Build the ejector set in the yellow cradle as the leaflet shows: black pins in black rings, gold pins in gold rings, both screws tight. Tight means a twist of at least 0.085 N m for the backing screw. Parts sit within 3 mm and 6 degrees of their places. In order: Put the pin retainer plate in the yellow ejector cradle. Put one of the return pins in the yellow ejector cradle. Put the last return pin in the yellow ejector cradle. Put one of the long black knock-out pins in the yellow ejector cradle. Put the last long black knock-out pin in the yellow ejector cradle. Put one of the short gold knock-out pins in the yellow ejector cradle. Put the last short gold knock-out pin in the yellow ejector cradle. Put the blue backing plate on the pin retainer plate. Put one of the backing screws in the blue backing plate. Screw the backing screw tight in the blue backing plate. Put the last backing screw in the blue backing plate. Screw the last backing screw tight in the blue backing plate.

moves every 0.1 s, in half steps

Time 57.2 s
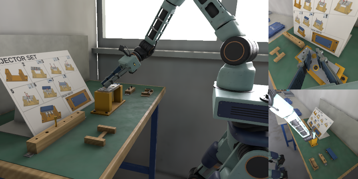C516 R470556479431557456446500584020e561446482

R494476487500498500506
R486456472500496500500
R474460440500492500500
R462480415500490500500
R454494401499486502500
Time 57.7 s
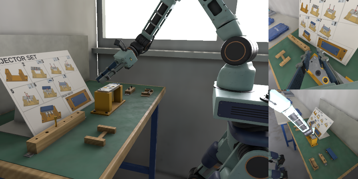C516 R466549470433557453443500582026e561442476

R456500402499486502500
R456502400500486500500
R455502398500486500500
R455502398499486502500
R456504402499486502500
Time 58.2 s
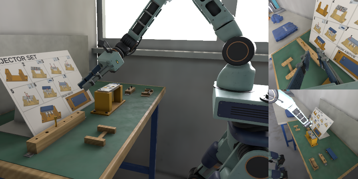C516 R452550439440556443431500573026e551445470

R456502402500486500500
R456504400500486500500
R457510405499486502500
R461522412499488502500
R469542436499494502500
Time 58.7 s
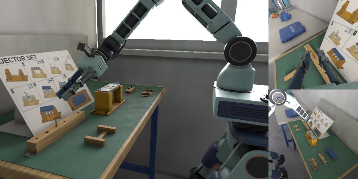C516 R441553414448556435422500563026e540453463

R479558457500496500500
R484562478
R491550490
R497528497
hold
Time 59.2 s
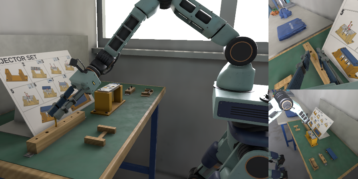C516 R437566407450556434421500561026e531463463

hold
hold
R502500501500500500474
R503502499
hold
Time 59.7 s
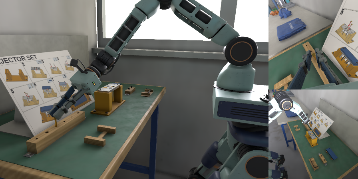C516 R437566407449556435421500561012e531463464

hold
R500500500
hold
hold
hold
R500478500
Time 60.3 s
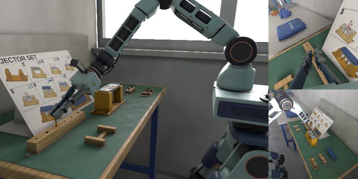C516 R437566407449556435421500561010e531463464

R500452500
R500426500
R499414502499500502500
R504406512499502502500
R512406527500504500500
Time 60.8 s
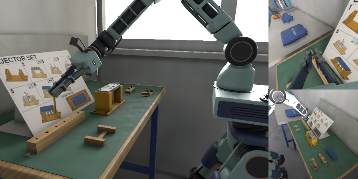C516 R437547408448556435421500562011e540451460

R528430554500508500500
R543464576500510500500
R549486591498512499500
R551496596499512497500
R552502594500512500500
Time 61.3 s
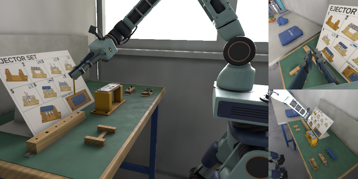C516 R450536431441556441429500571011e555440463

R552502594500514500500
R551502596501514498500
R552500594501512498500
R550502594500512500500
R551500596500514500500
